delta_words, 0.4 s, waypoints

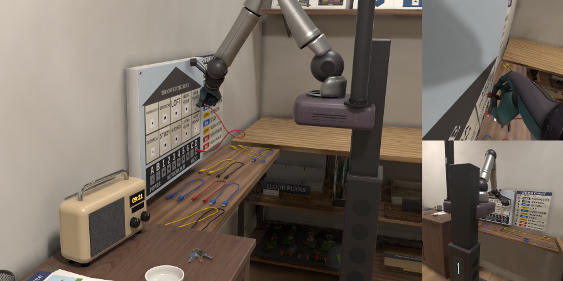R -46 334 1942, -47 87 17, 33 0 94, 0, tips 14 37 105, 18 58 108, 7 45 63, -10 43 56, -22 42 51. Base. Camera 624, 0 24 97, 100 -1 0

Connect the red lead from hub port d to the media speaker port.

R left 3 up 2 near 1 tipaway 0t506518488i504482487m500500500r500500500l500500500 B500500500
